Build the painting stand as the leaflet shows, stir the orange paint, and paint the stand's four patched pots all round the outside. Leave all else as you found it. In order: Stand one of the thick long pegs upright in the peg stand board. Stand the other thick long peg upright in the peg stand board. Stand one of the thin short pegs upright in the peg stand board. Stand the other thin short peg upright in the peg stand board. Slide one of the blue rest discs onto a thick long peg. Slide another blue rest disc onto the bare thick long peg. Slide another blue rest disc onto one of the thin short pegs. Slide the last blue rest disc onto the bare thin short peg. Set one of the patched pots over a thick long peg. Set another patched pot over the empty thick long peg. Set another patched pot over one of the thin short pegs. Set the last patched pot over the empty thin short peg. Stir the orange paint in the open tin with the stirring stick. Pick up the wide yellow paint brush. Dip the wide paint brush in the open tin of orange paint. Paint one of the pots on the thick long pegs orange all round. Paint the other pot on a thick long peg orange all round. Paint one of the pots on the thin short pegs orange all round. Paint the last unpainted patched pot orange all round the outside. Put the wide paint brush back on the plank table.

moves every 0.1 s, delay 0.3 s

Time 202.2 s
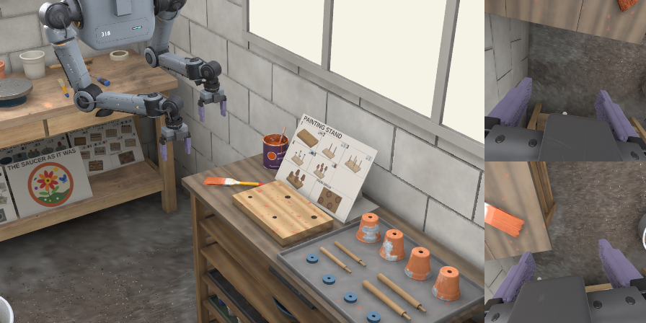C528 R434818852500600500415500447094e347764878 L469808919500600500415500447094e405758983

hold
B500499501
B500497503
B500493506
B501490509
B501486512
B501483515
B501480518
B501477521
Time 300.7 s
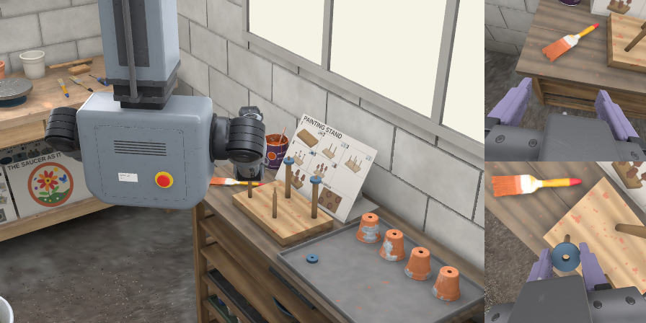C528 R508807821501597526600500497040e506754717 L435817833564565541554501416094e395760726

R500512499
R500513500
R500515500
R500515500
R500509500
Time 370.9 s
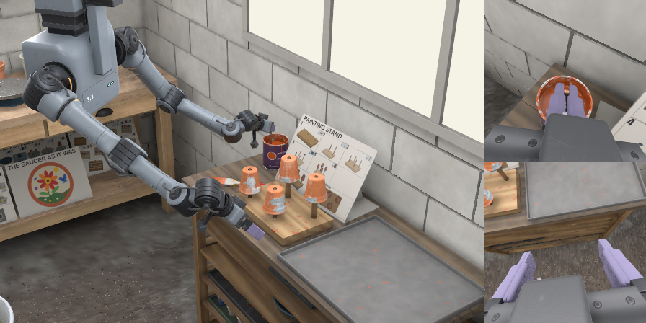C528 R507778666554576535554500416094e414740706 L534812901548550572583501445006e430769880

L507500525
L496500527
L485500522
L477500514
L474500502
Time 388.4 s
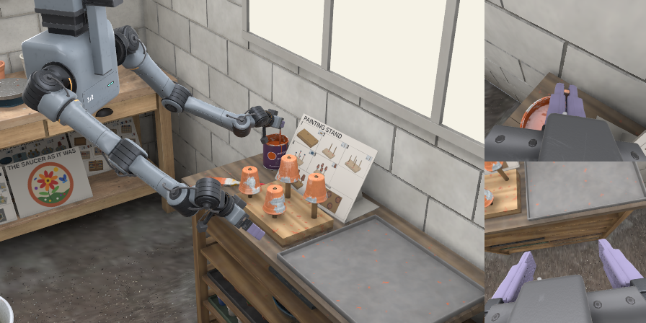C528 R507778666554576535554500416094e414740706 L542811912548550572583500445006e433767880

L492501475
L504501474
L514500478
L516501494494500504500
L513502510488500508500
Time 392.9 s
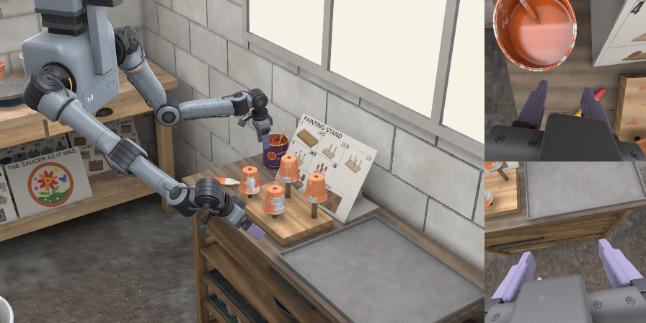C528 R507778666554576535554500416094e414740706 L522824883512599508529505404050e426775864

L488520472498516505500
L490518475498515505500
L492513480498513504500
L495510486498509503500
L498505493499504501500
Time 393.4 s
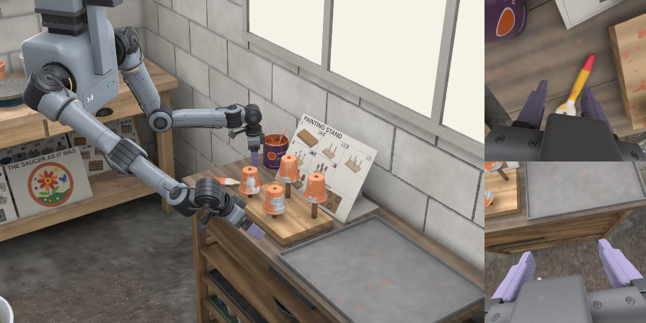C528 R507778666554576535554500416094e414740706 L513835867504600503498503400050e420778858

L500501498500501500500
hold
hold
L501507500
L502516499
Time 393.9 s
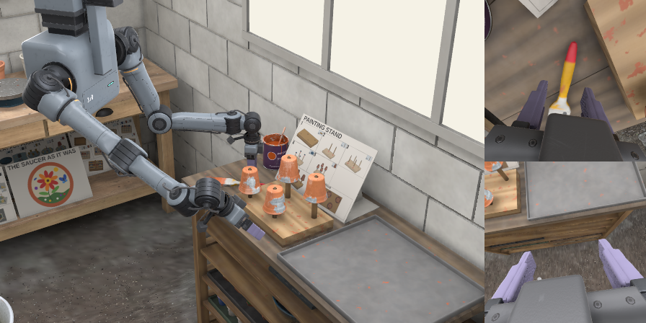C528 R507778666554576535554500416094e414740706 L510840860500600500483500401050e420778855

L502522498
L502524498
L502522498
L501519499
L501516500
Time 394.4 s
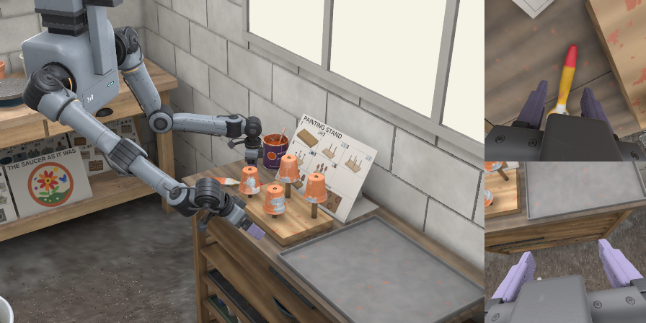C528 R507778666554576535554500416094e414740706 L511846860500600500483500401050e422778855

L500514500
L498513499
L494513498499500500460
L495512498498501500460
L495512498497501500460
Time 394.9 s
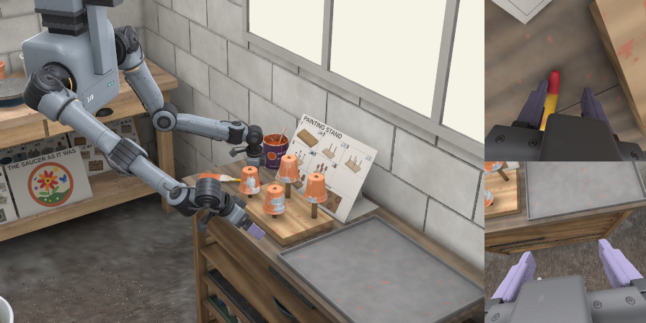C528 R507778666554576535554500416094e414740706 L513854860500600501484501401050e425776856

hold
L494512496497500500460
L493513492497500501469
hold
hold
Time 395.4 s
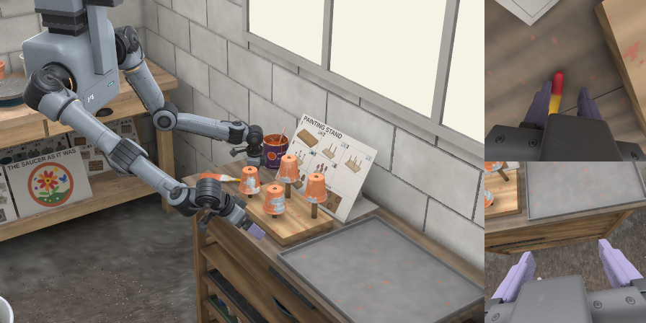C528 R507778667554576535554500416094e414740706 L513854861501600503483503401031e425776857

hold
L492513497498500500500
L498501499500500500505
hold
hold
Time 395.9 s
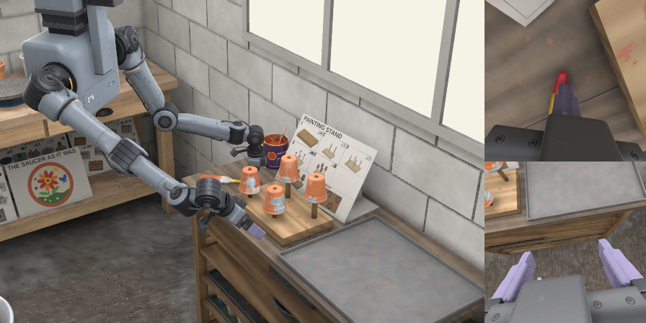C528 R507778666554576535554500416094e414740706 L513854860500600501483501401000e425776856

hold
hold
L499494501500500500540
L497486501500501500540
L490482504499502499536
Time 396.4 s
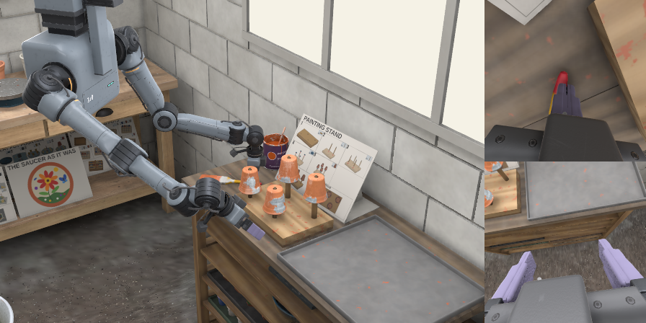C528 R507778666554576535554500416094e414740706 L513854859500600501483501401000e425776856

L483483506
L481487507499501500500
L486489506
L492493504500501500500
hold
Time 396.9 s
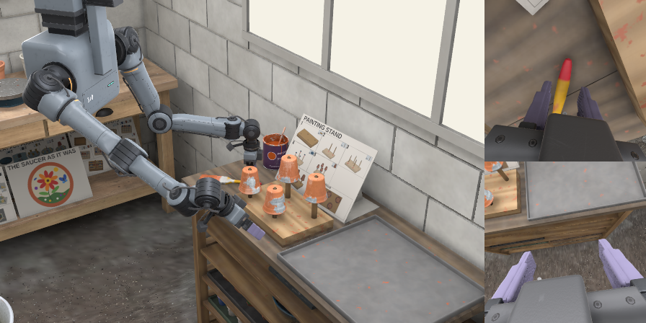C528 R507778666554576535554500416094e414740706 L508847861500600501482501402040e419779856

hold
hold
hold
hold
L501509499500500501500
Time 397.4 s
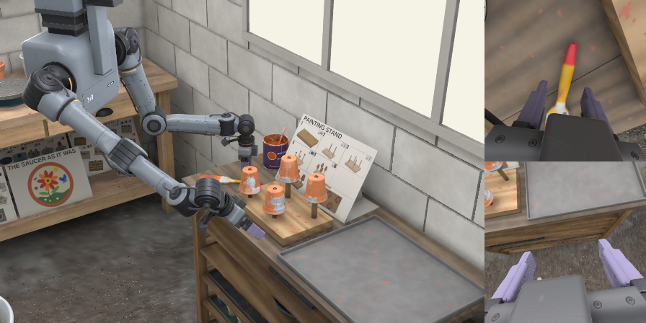C528 R507778666554576535554500416094e414740706 L505844863501600500480500402050e414780856

L502518499
L502522499
L502522499
L501520499
L500516499
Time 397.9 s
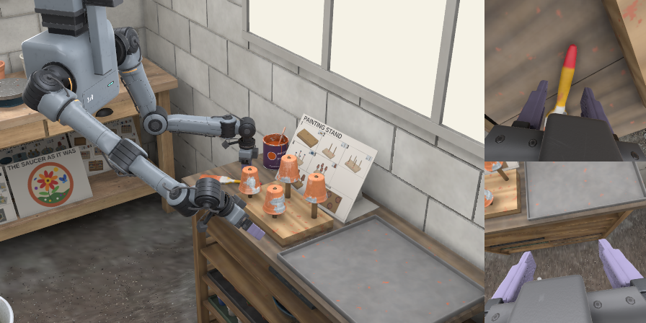C528 R507778666554576535554500416094e414740706 L505848863500600500480500402050e416780856

L500509500
hold
hold
L500500500500500500460
L499500500500500500460
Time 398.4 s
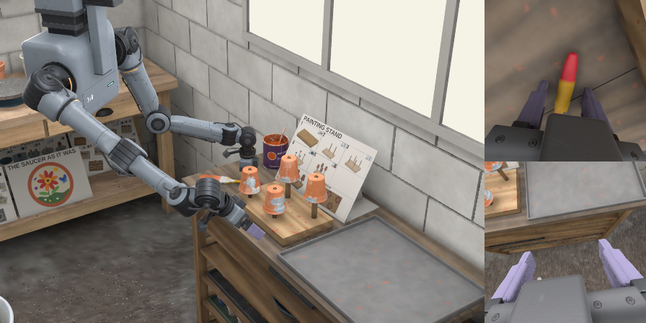C528 R507778666554576535554500416094e414740706 L505857862499600500480500402050e418779856

L500500500500500500460
hold
hold
L500500500500500500461
hold
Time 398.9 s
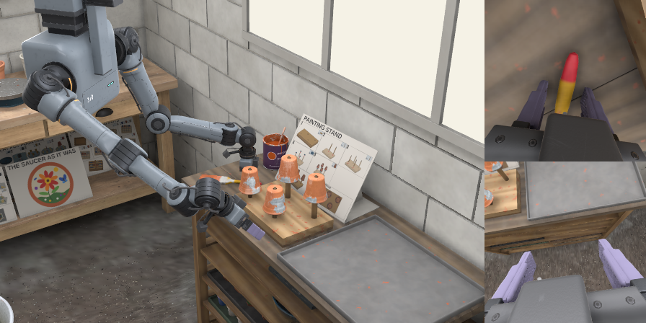C528 R507778666554576535554500416094e414740706 L505857862500600500480500402050e418779856

hold
hold
hold
L500489500
L500477501500500499500
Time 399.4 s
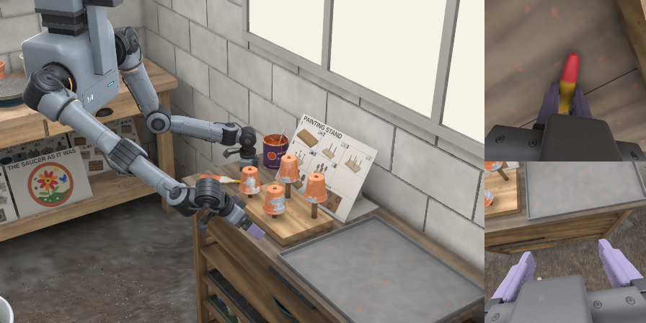C528 R507778666554576535554500416094e414740706 L506857862500600500480500402020e418779856

L503468502501499494500
L506465503502497489500
L507466505502496486500
L509468508502495483500
L511469510503495482500
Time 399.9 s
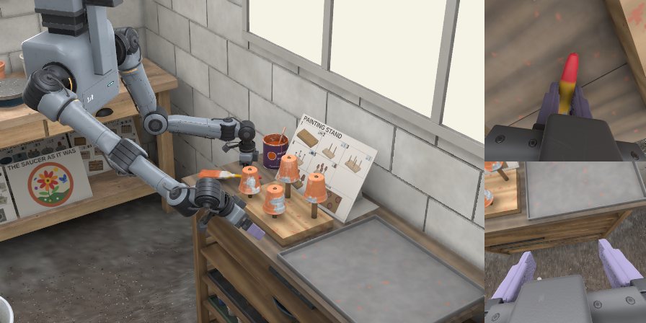C528 R507778666554576535554500416094e414740706 L506848863504600501481501402020e414780856

L511470510503496482500
L512470512503496482500
L511471514502496482500
L512470515502496482500
L512470516502496482500
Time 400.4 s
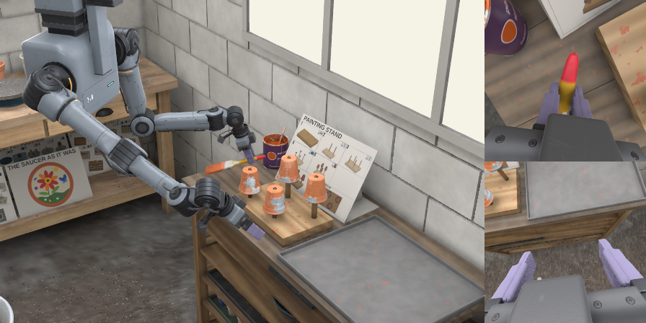C528 R507778666554576535554500416094e414740706 L511830867535593506491510401020e402783858

L513470517502497482500
L512470517502497482500
L512470518501497482500
L511470519501497482500
L512469520501498481500
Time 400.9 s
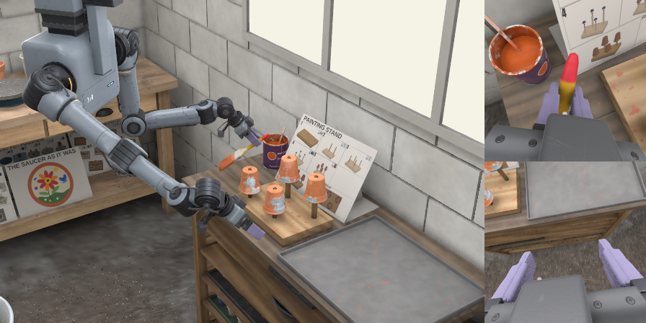C528 R507778666554576535554500416094e414740706 L518814876564576513503514401020e393783860

L512469520501498481500
L511469521501498482500
L511468521500498482500
L511468522499498481500
L510468522499498481500
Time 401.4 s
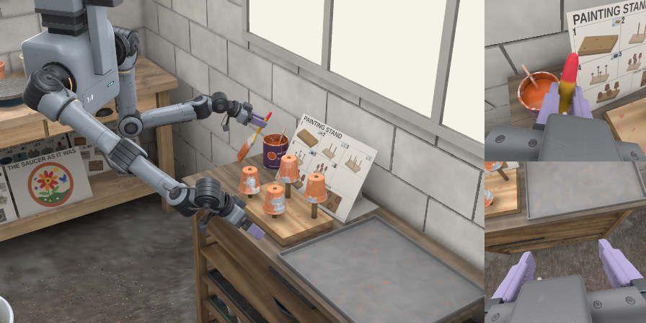C528 R507778666554576535554500416094e414740706 L525796886586548517513512402020e390783859

L509468523499499482500
L509468522499499483500
L507474518499499486500
L505481512499499489500
L502491506499500494500
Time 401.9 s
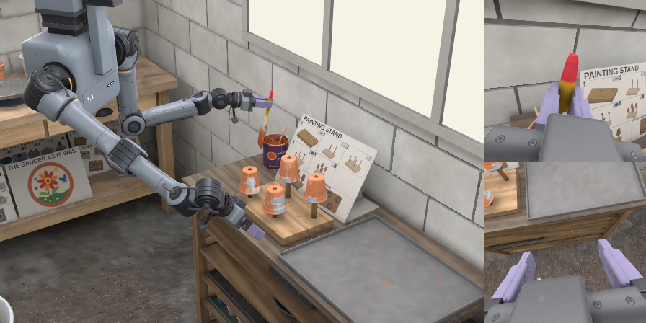C528 R507778666554576535554500416094e414740706 L531779898597516520519505402020e392783862

hold
hold
hold
L500508500501500499500
L500516500501500498500
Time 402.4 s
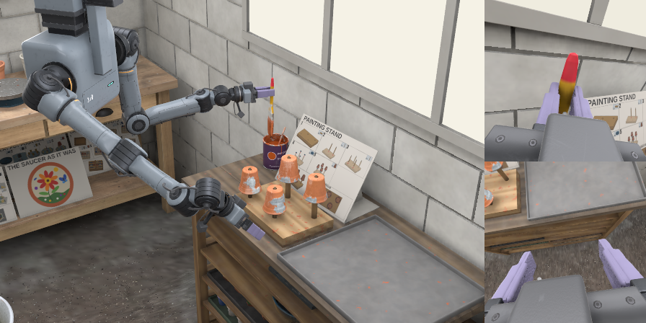C528 R507778666554576535554500416094e414740706 L533770904598500520520500402020e395783864

L499524500
L500528500500500499500
L500531500
L500530499
L500527499
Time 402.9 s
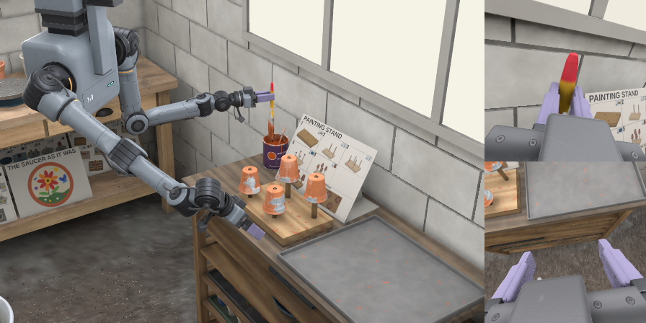C528 R507778666554576535554500416094e414740706 L533777904598498520520500402020e394783863

L500521500
L500511501
L500503500
hold
hold
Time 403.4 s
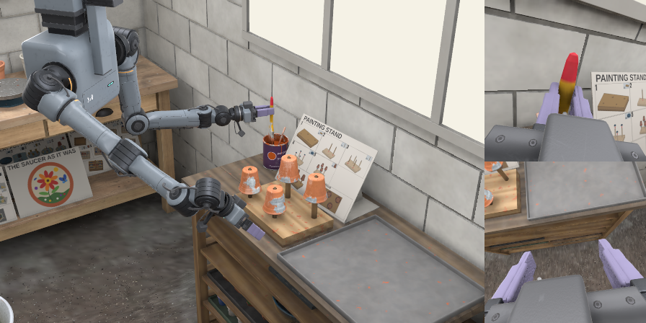C528 R507778666554576535554500416094e414740706 L533792904598497520520500402020e395783863

hold
L500489500
L500476500
L500468501
L500464500e501500498
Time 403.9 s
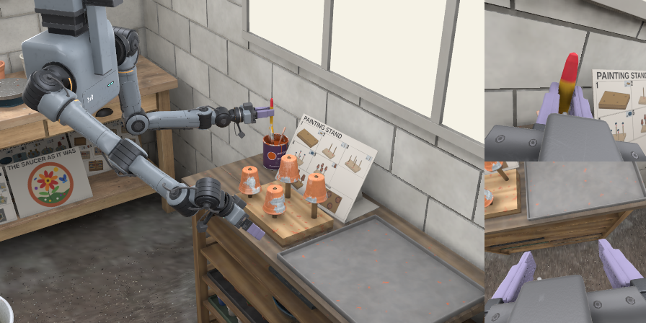C528 R507778666554576535554500416094e414740706 L533793904598498520520500402020e395783863

L501463498499501500500
L501464493498503502500
L500467481497507505500
L500471466495510508500
L503474457494511509500
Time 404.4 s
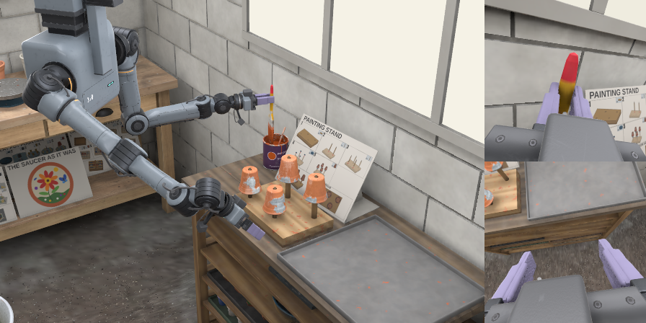C528 R507778666554576535554500416094e414740706 L533776903598498520520499402020e394783863

L506476453494510508500
L508478451495509506500
L508481449496508505500
L510482449496506504500
L511484449496505504500
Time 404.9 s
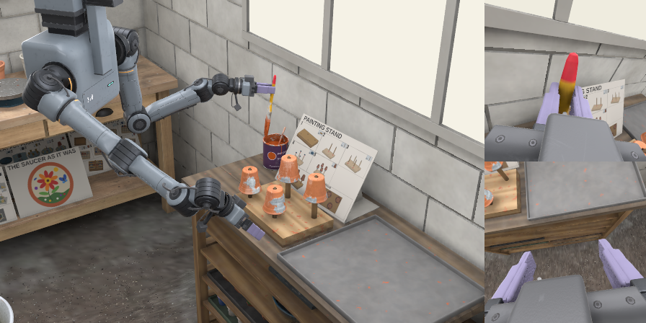C528 R507778666554576535554500416094e414740706 L534760885599513503504492400020e397782865

L512486449497505503500
L512486449497504502500
L513488449497503502500
L514489449498503501500
L514491449499503500500
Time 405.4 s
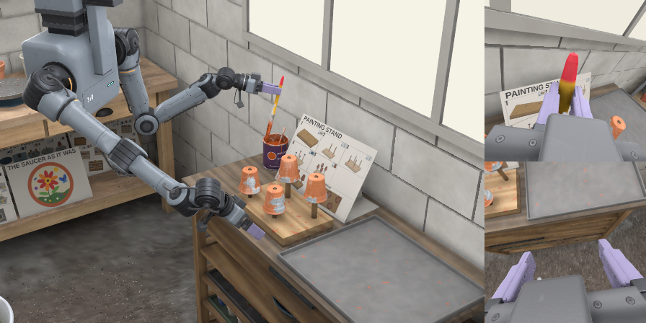C528 R507778666554576535554500416094e414740706 L539750856597521490493485401020e407782858

L514492449499503500500
L515493449499502500500
L516494449499502499500
L516496449499502498500
L516498449500502498500
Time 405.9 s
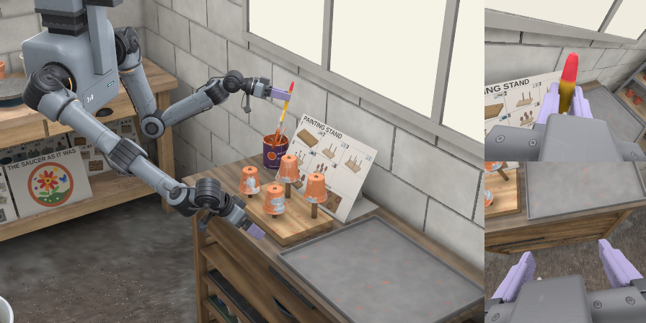C528 R507778666554576535554500416094e414740706 L546745828596522483488481403020e416779847

L517499449501501497500
L517501450501501496500
L517504450501502496500
L518507451502503495500
L519511453503503493500
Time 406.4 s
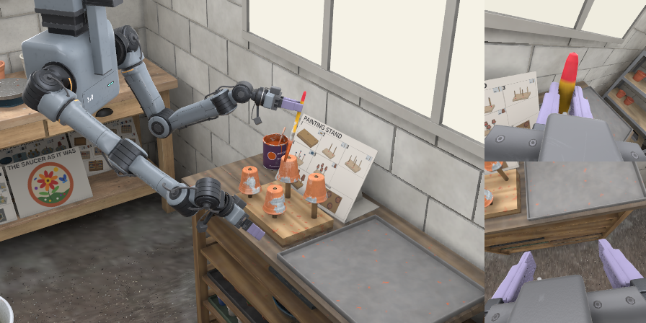C528 R507778666554576535554500416094e414740706 L555743799596519480484481403020e427773837

L520517455504503492500
L519525459506505490500
L517532466507505488500
L511542481505504491500
L505549492503503496500
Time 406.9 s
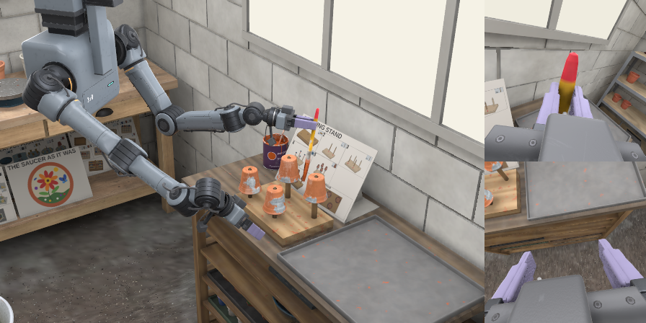C528 R507778666554576535554500416094e414740706 L565748772597508477478488403020e435765826

L501549499
L499542504
L496528517
L495512529
L496493523
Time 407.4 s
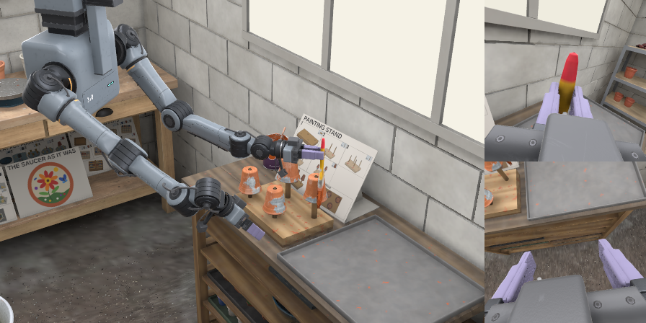C528 R507778666554576535554500416094e414740706 L570771762596497471471500404020e441760823

L499477510
L500469505
L499469507
L499469508
L501473503
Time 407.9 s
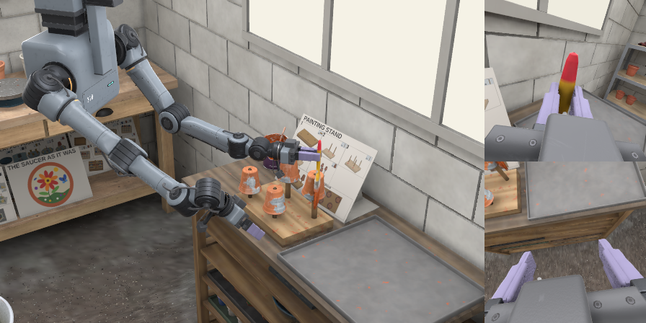C528 R507778666554576535554500416094e414740706 L569773771596498471471499404020e437765830

L506497488
L511523475
L514539478
L513543493
L501532511
